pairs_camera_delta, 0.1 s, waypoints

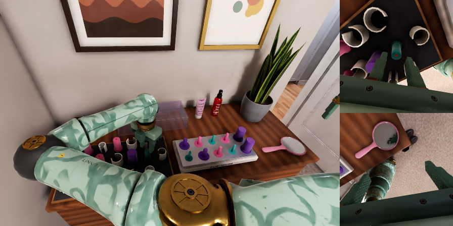R 660 16 645, -6 76 64, 99 11 -4, 110. L -92 135 675, -6 76 64, 83 40 -39, 36. Base. Camera 638, 6 -76 -64

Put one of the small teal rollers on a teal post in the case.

R: position x=+0 y=+0 z=+0 | L: position x=+0 y=+6 z=+5 rotation rx=+0.2 ry=-0.1 rz=+0.0 | base forward=+0 left=+0 turn_left=+0.0
